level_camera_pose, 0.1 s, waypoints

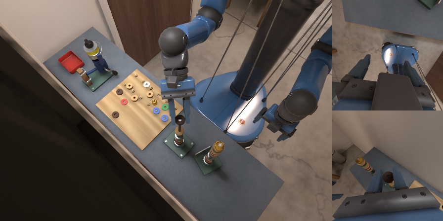R 15 593 224, 8 67 -74, -100 0 -10, 31. L 349 767 248, 0 100 0, -72 0 70, 94. Base. Camera 892, -4 92 39, 100 5 0
R504648306508567426400500490031 L587692312500600500428500570094 B500500500

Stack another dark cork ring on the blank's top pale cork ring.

R504655306507567426400500490027 L587691312 B500499500
